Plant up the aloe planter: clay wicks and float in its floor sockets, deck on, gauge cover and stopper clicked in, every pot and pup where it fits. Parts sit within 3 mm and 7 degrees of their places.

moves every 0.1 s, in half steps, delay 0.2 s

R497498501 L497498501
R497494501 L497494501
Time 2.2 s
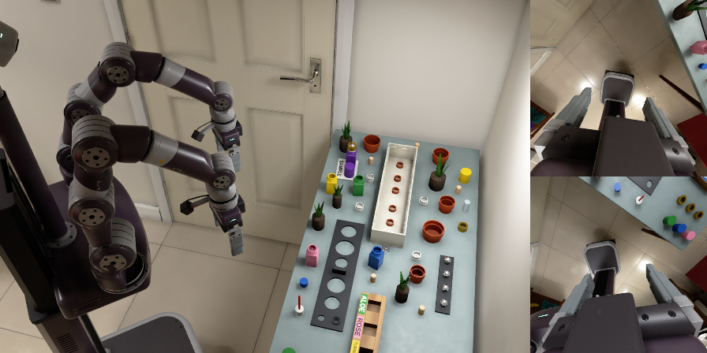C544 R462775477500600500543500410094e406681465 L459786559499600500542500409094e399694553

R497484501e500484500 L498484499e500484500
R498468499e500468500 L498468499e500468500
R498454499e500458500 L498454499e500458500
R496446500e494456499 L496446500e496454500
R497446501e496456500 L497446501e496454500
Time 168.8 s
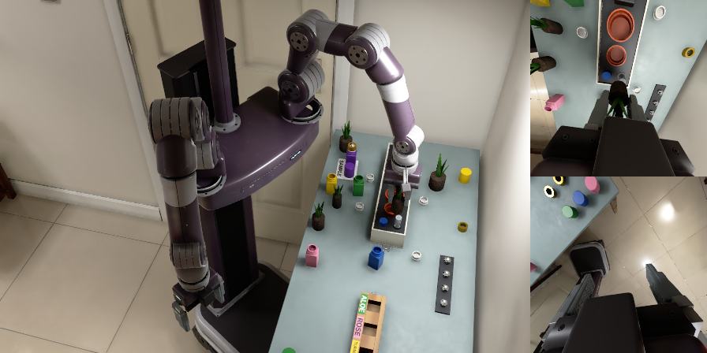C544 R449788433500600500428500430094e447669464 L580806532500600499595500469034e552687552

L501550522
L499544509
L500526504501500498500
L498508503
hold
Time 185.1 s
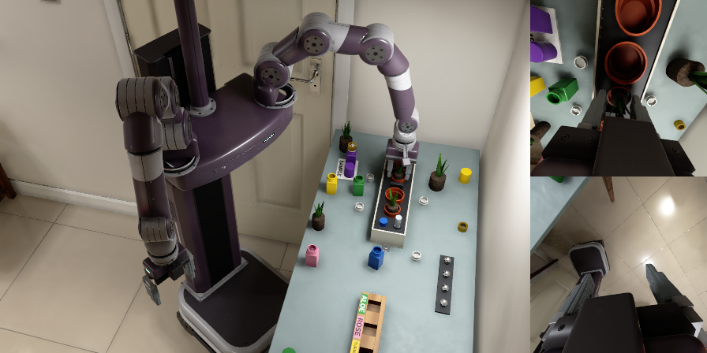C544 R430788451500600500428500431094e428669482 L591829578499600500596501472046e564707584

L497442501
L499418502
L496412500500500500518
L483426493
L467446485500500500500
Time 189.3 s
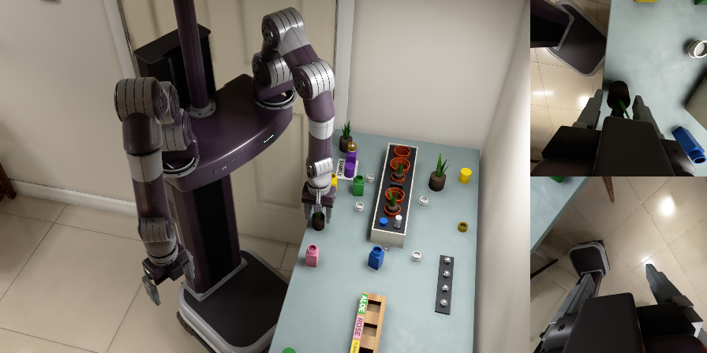C544 R430788451500600500428500431094e428668481 L524839545500600500596500471055e520712553

hold
L499498502500500500497
hold
L498498503500500500497
hold
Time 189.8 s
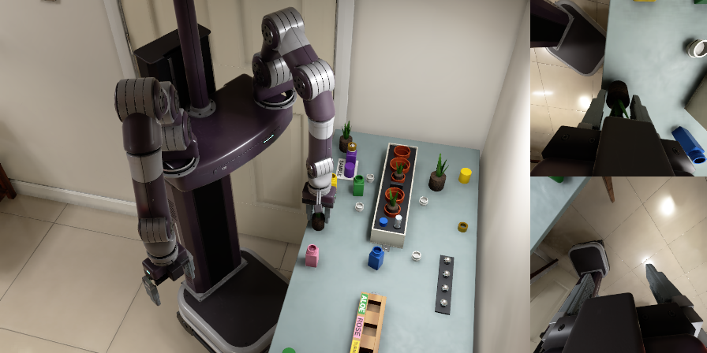C544 R430788451500600500428500431094e428668481 L525839545500600500596500471046e520712553

L501500503500500500497
hold
L501500503500500500497
hold
hold
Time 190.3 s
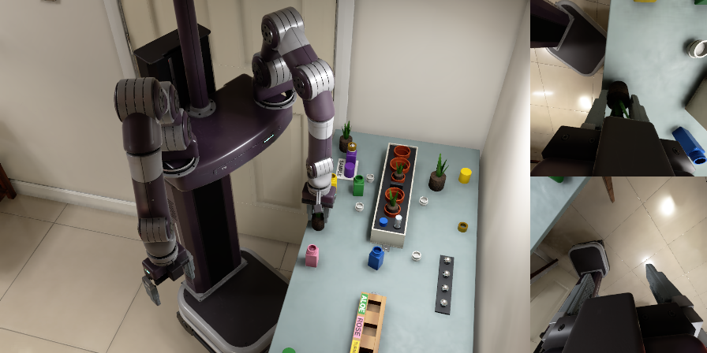C544 R430788451500600500428500431094e428668481 L525839545500600500596500471039e520712553

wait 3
Re501500498 L499470502e505470491
L499438502e493442512
Re501500503 L501412503e481418533
L501400505
L514400520
L530412536
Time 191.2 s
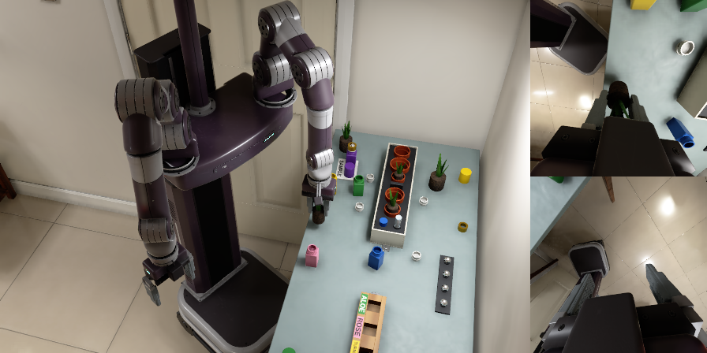C544 R430788450500600500428500431094e428668481 L525828545500600500596500471039e518702556

Re498500499 L550438557e524444551
Re502500501 L566460573e541460549
Re499500502 L576478584e556476547
L579490587
L580496586
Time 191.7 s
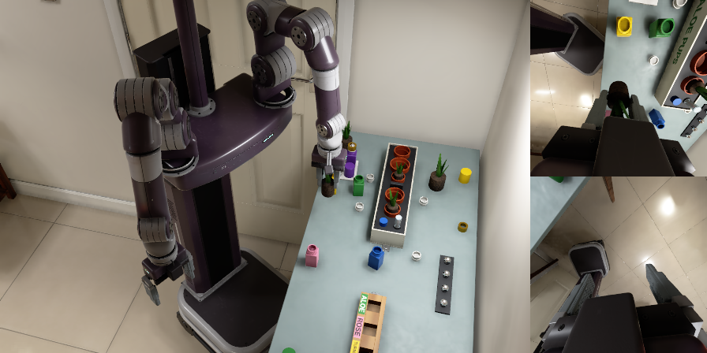C544 R430788451500600500428500431094e428669482 L532809553500600499596500471039e521684570

L581498584
L583498583
L586498583
L589498577
L591498574
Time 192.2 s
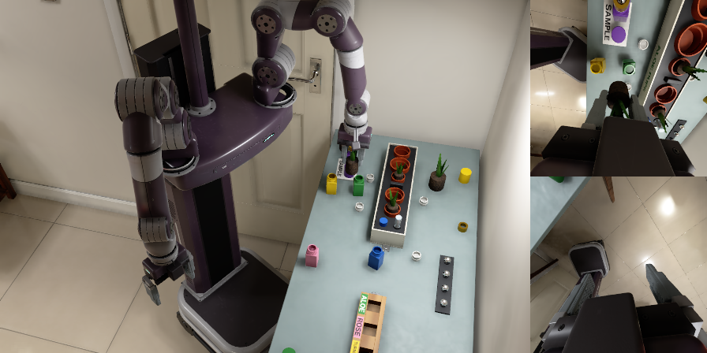C544 R430788451500600500428500431094e428669482 L555807576499600499596500471039e534684584

L592498572502498497500
L594498569
L594502566
L593508563503500499500
L590520560
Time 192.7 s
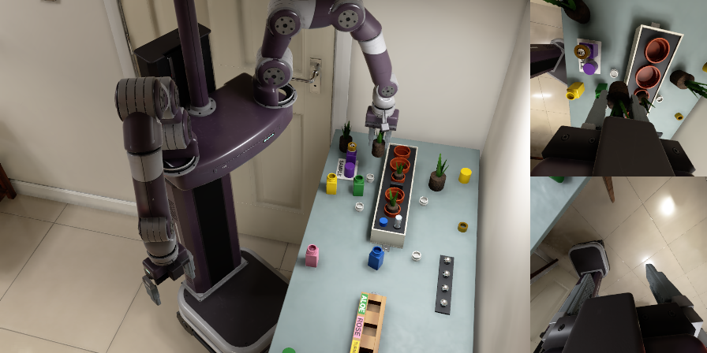C544 R430788451500600500428500431094e428669482 L578807595500600499596500472039e545688596

L580534553
L551542536
L524538519
L508522507
hold
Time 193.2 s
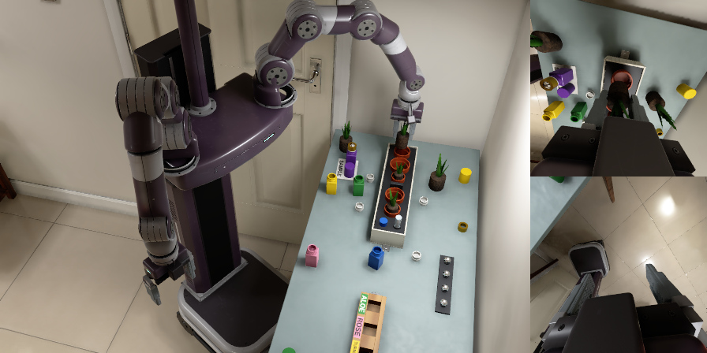C544 R430787451500600500428500431094e428669482 L599815608499600500596501472039e557701603

hold
hold
hold
hold
hold
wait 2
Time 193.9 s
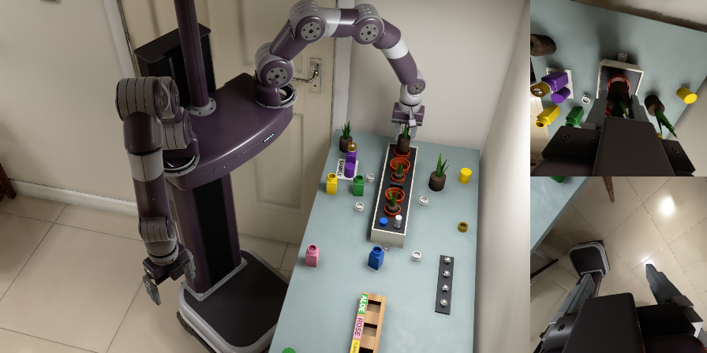C544 R430788451500600500428500431094e428669482 L600818609500600500596500472039e558704604

L498498499
hold
L498502499
L498506499
L497508501
L497508501
L497508501
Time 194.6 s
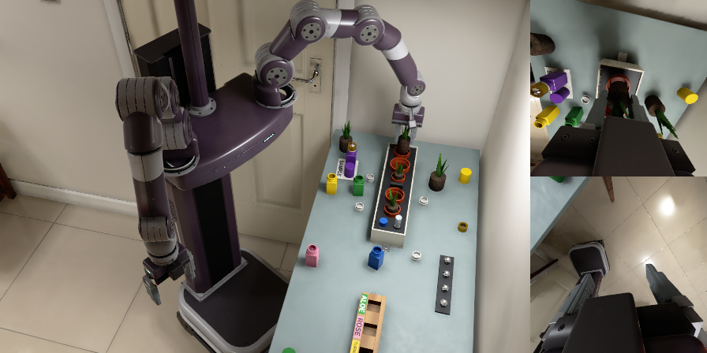C544 R430788451500600500428500431094e428669482 L600819608500600500596500472039e559704603

L497508501
L499508502
L499510502
L499508502
L497508501
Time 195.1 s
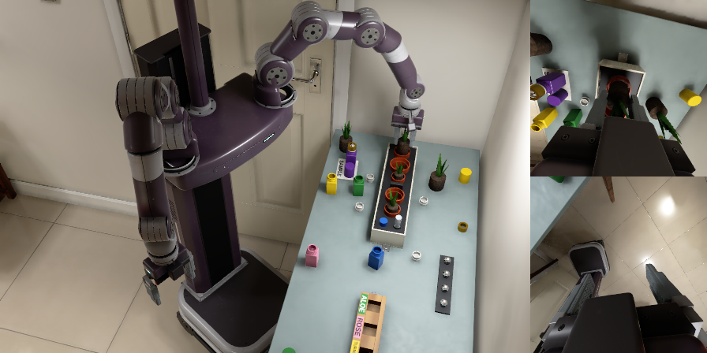C544 R430788451500600500428500431094e428669482 L600822608500600500596500472039e559707604

L497508501
L498510499
L500508500
L499508502
L497508501
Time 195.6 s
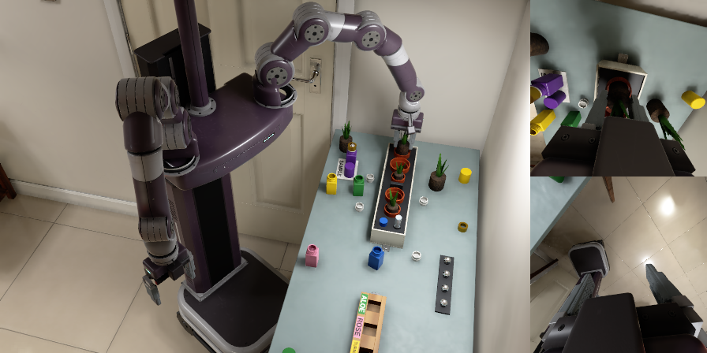C544 R430788451500600500428500431094e428669482 L600825608500600500596500472039e560709604

L497508501
L497508501
L499508502
L499508502
L497510501
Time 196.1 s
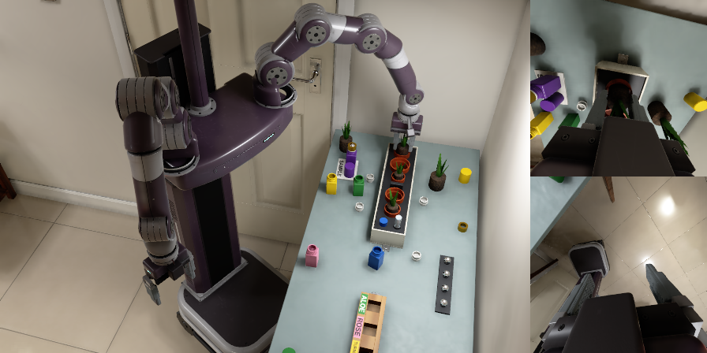C544 R430788451500600500428500431094e428669482 L600827608500600500596500472039e561711604

L497508501500500500517
hold
hold
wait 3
L497468501
L497436501
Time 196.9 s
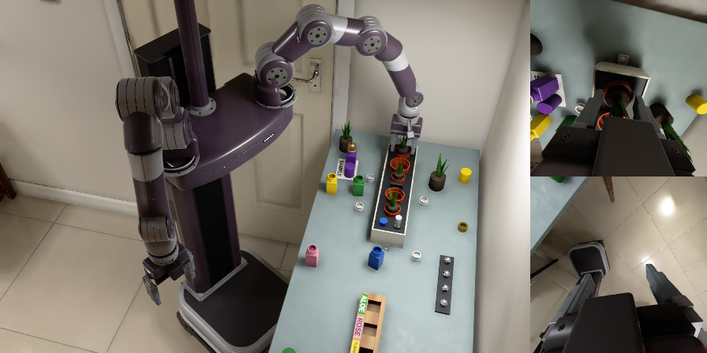C544 R430788451500600500428500431094e428669482 L600829608500600500596500472056e562713604

L497410501
L495400501500500500513
L488410505
L477432512
L452462530
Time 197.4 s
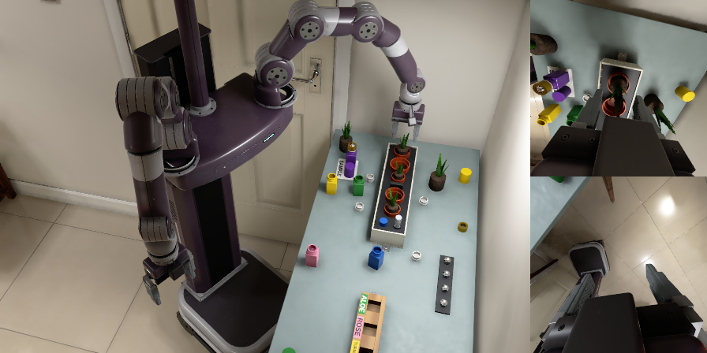C544 R430788451500600500428500431094e428669482 L600813608501600500596499472061e557700603

L426484547
L407504557
L400514560e456486537
L400520560e456494539
L400524560e460498541
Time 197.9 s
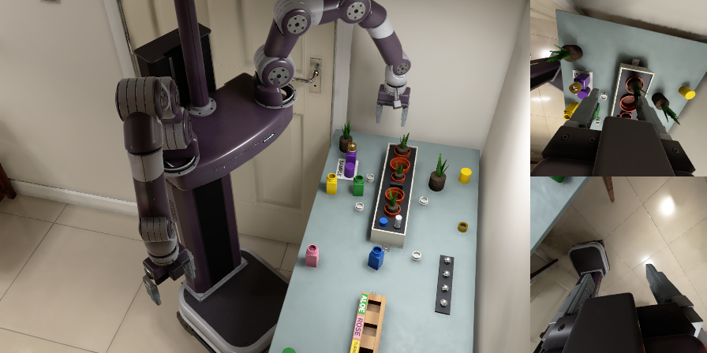C544 R430788451500600500428500431094e428669482 L586804617501600500596499472069e547689608

L404526558e465502544
L411530554e468510544
L432530541
L454526527
L476516514
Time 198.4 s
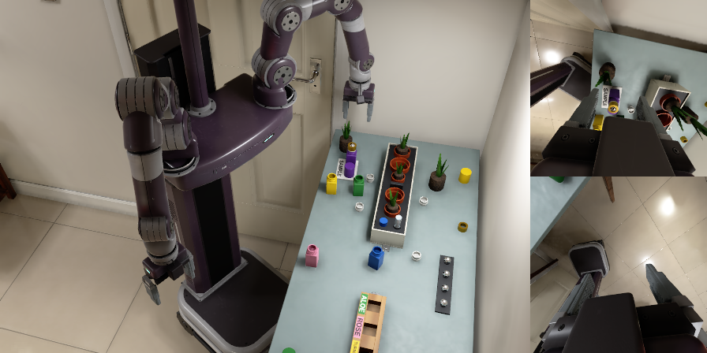C544 R430787451500600500428500431094e428669482 L563810630501600499596499472069e537689619

hold
hold
L500498500
L500504500
L501530498
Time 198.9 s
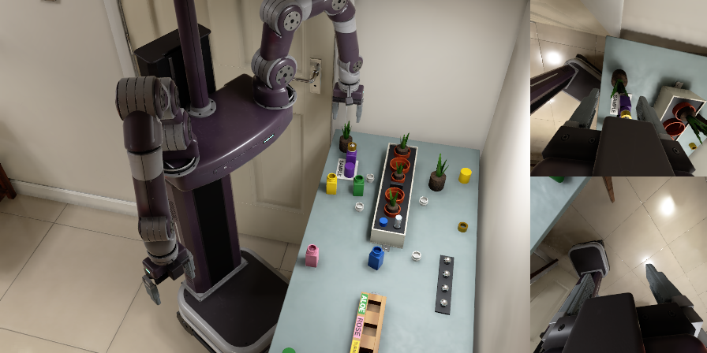C544 R430787451500600500428500431094e428669482 L555814635500600500596500472069e535691622

L501560494500502500497
L500584496
L501594498500502500497
L500580500
L498558499501500498497
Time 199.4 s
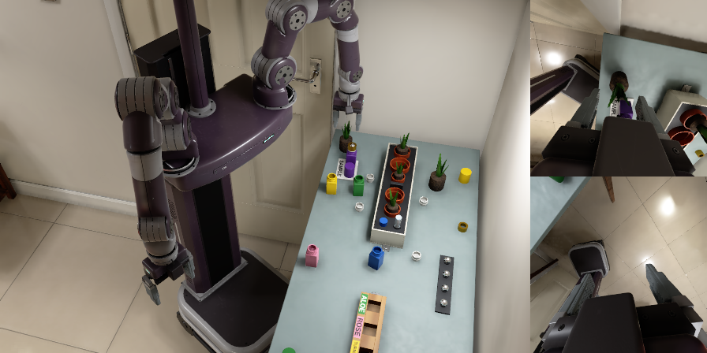C544 R430788451500600500428500431094e428669482 L555825634500600500596500471066e540700625

L497530501501500498500
L497510501500500500497
hold
L500500500501500498497
hold
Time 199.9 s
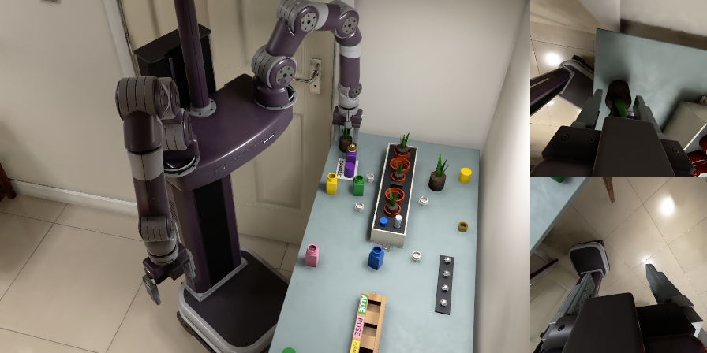C544 R430787451500600500428500431094e428669482 L555839634500600500596500471057e544713627

L500498500500500500497
hold
L498498499500500500497
L497500501
L497500501500500500497
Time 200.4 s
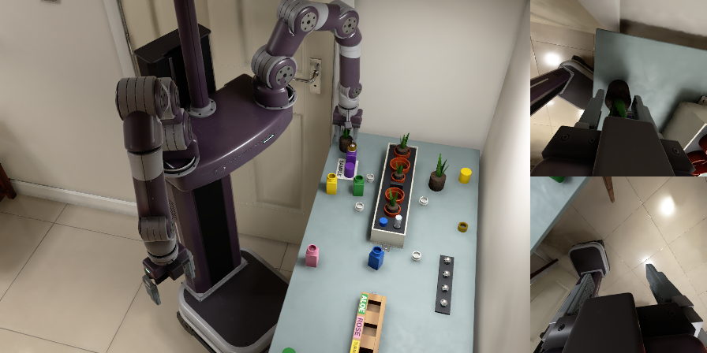C544 R430787451500600500428500431094e428669482 L556839634500600500596500471051e544712627

hold
L500498500500500500497
hold
hold
hold
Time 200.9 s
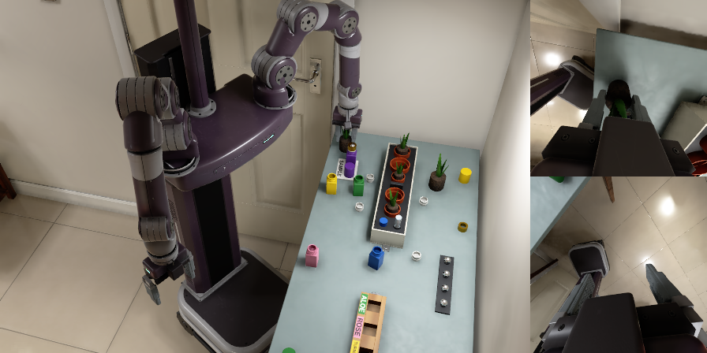C544 R430787451500600500428500431094e428669482 L555839634500600500596500471044e544713627

hold
L498468499
L498436499
L498408499
L499392495
L508392475
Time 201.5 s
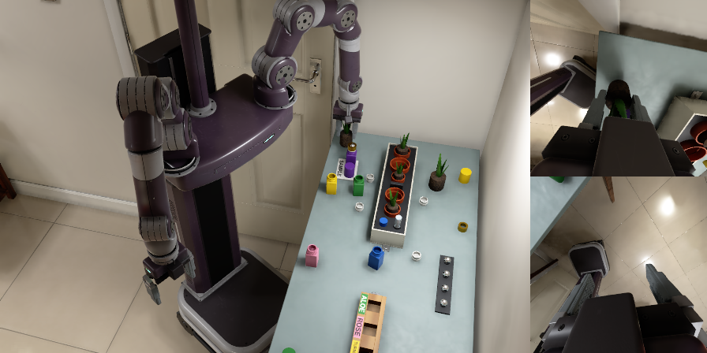C544 R430787451500600500428500431094e428669482 L556833634500600500596500471044e543707626

L519404451
L529424427
L535444407497498501500
L540462396
L540472391
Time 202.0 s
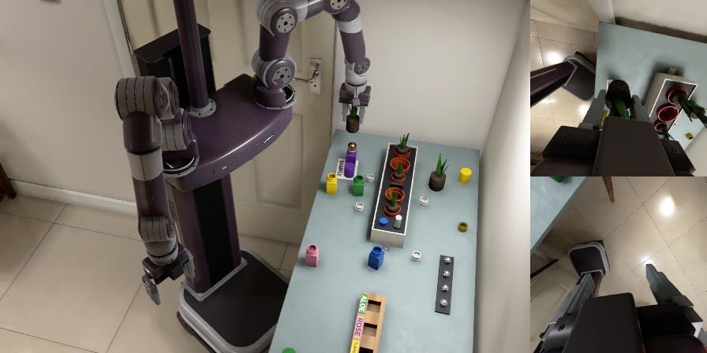C544 R430788451500600500428500431094e428669482 L560807623500600501596500471044e536685614

L543476391
L543476391
L541476390
L541478390
L541480390
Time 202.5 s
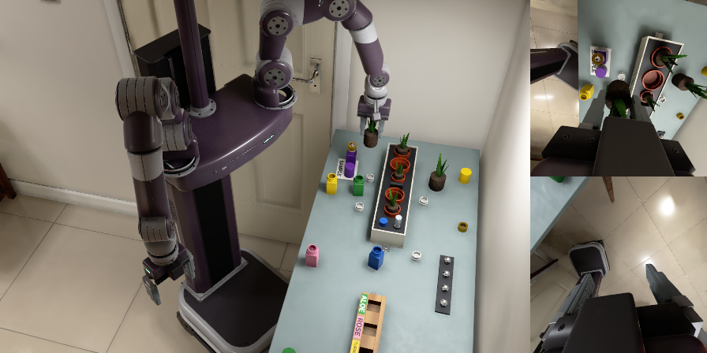C544 R430788451500600500428500431094e428669482 L571800595500600501596500472044e538681597

L543480391
L542488392
L538498399
L527520426
L516542456
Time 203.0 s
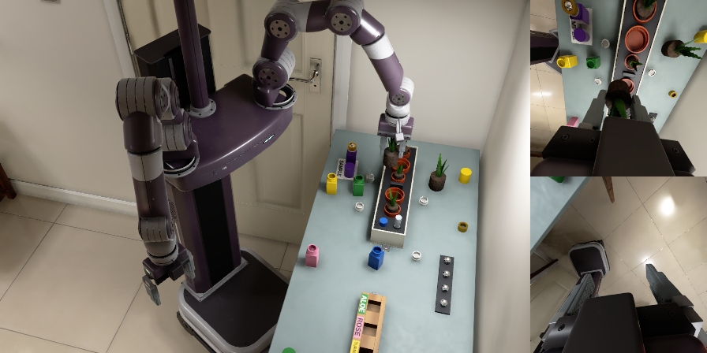C544 R430788451500600500428500431094e428669482 L582796567500600501596501472044e541682582

L507570481498498499500
L503586495
L500578500
L500556500
Re501500498 L499528502e503528499
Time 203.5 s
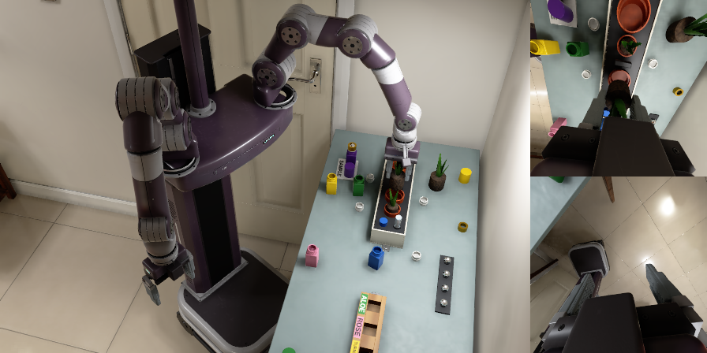C544 R430788451500600500428500431094e428669482 L585812558499600501596501473044e549694573

L497508501498500499500
hold
L499498502
hold
L500500504
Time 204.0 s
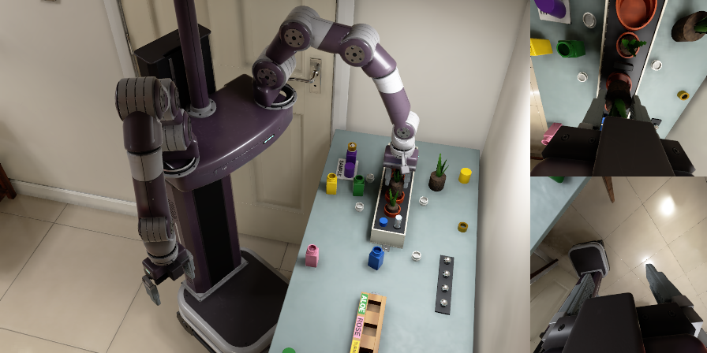C544 R430788451500600500428500431094e428669482 L585817558500600500596500473044e551701573

L501500505
L500504504
L498506503
L499508502
L499510502
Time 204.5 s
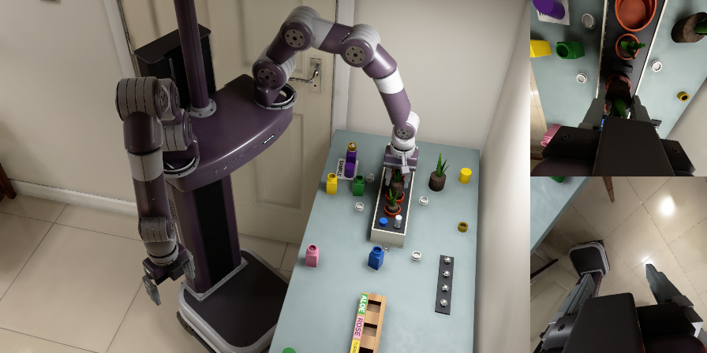C544 R430788451500600500428500431094e428669482 L585818559500600500596500473044e551701573

L499510502
L499510502
L499508502
L499508502
L499508502
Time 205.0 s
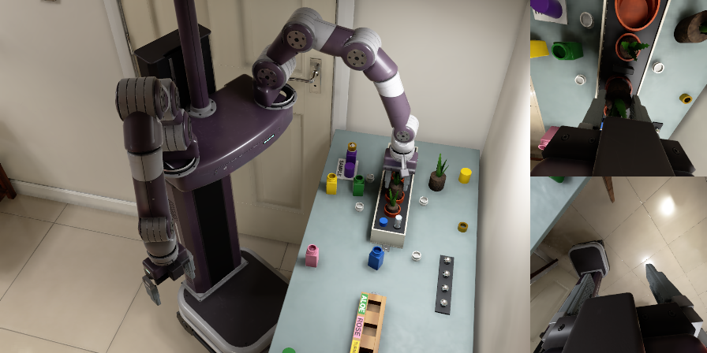C544 R430788451500600500428500431094e428669482 L585821559500600500596500473044e552703573

L499510502
L499510502
L499508502
L499508502
L499508502
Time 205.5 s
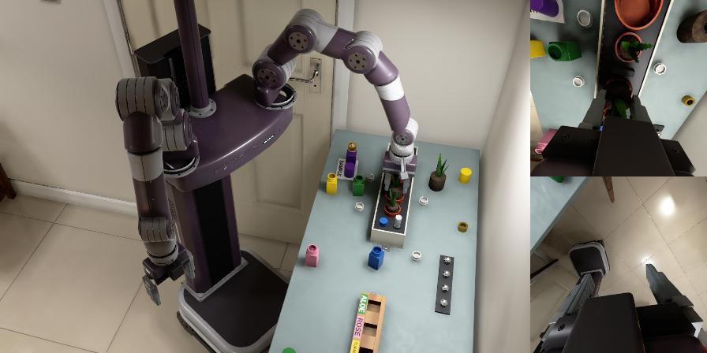C544 R430788451500600500428500431094e428669482 L585824559500600500596500473044e553706573

L499508502
L499508502
L499510502
L499510502
L499510502
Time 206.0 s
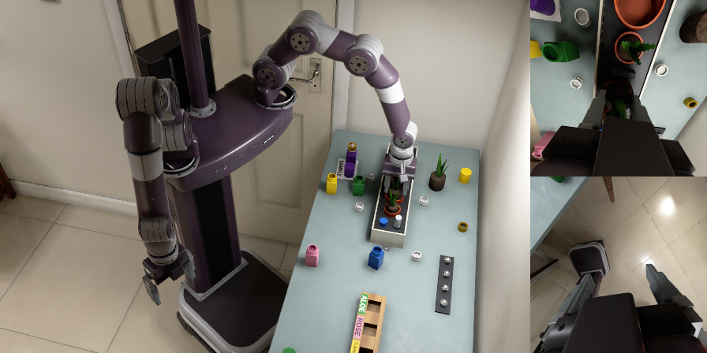C544 R430788451500600500428500431094e428669482 L585827559500600500596500473044e554708572

L499508502500500500517
hold
hold
hold
hold
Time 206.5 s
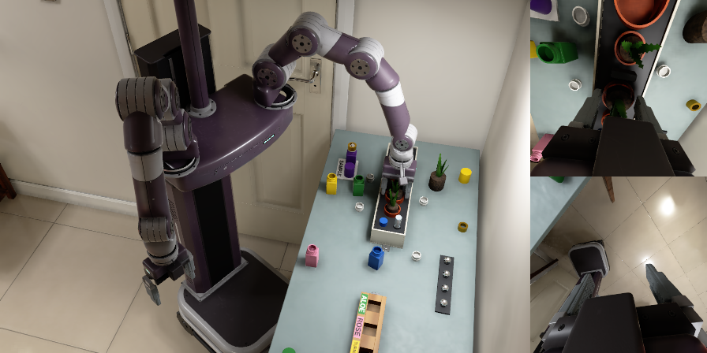C544 R430788451500600500428500431094e428669482 L585829559500600500596500473061e554710572

hold
L499472502
L499440502
L497412501
L497398501500500500513
L502402504
L511416509
